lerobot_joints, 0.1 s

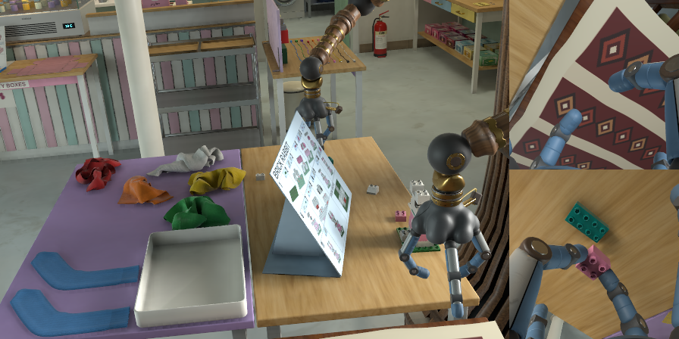R joints 59 70 -119 104 62 -69 51, 576 -290 88, 0 -1 -100, 100 7 0, 26, tips 0 -24 178, 117 0 177, 0 21 178, -118 0 176. L joints 96 80 -114 94 77 -67 -7, 451 706 158, 0 0 -100, -99 15 0, 53, tips 0 36 166, 146 0 158, 0 -36 166, -146 0 158. Torso joints 531. Base. Camera 858 1739 909, -2 -91 -41, -99 6 -8
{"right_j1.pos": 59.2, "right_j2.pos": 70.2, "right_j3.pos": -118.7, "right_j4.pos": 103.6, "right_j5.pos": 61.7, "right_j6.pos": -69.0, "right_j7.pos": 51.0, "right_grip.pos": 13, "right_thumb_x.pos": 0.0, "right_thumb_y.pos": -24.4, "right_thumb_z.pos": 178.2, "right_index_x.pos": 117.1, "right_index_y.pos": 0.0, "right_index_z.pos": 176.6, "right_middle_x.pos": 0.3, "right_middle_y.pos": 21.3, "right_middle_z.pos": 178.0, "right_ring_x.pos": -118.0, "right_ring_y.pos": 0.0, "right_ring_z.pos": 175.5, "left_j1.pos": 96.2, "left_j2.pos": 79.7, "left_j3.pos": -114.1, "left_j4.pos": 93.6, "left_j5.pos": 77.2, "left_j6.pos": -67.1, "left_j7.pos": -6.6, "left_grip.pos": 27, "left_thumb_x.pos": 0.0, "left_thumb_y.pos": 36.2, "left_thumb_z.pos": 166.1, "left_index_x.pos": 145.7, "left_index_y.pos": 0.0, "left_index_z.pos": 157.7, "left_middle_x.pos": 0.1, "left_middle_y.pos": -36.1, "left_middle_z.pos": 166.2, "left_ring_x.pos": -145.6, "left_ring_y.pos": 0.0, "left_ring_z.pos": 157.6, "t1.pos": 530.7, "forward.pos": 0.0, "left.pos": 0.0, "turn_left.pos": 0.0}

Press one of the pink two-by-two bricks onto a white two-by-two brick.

{"right_j1.pos": 56.8, "right_j2.pos": 69.1, "right_j3.pos": -118.2, "right_j4.pos": 108.0, "right_j5.pos": 59.9, "right_j6.pos": -71.5, "right_j7.pos": 57.8, "right_grip.pos": 6, "right_thumb_x.pos": 0.0, "right_thumb_y.pos": -13.3, "right_thumb_z.pos": 172.1, "right_index_x.pos": 116.0, "right_index_y.pos": 0.0, "right_index_z.pos": 177.4, "right_middle_x.pos": 0.2, "right_middle_y.pos": 5.5, "right_middle_z.pos": 170.2, "right_ring_x.pos": -115.6, "right_ring_y.pos": 0.0, "right_ring_z.pos": 176.8, "left_j1.pos": 96.2, "left_j2.pos": 79.8, "left_j3.pos": -114.1, "left_j4.pos": 93.7, "left_j5.pos": 77.2, "left_j6.pos": -67.1, "left_j7.pos": -6.6, "left_grip.pos": 27, "left_thumb_x.pos": 0.0, "left_thumb_y.pos": 36.3, "left_thumb_z.pos": 166.1, "left_index_x.pos": 145.9, "left_index_y.pos": 0.0, "left_index_z.pos": 158.1, "left_middle_x.pos": 0.1, "left_middle_y.pos": -36.4, "left_middle_z.pos": 165.7, "left_ring_x.pos": -146.1, "left_ring_y.pos": 0.0, "left_ring_z.pos": 158.3, "t1.pos": 530.1, "forward.pos": -0.1, "left.pos": 0.0, "turn_left.pos": 0.0}
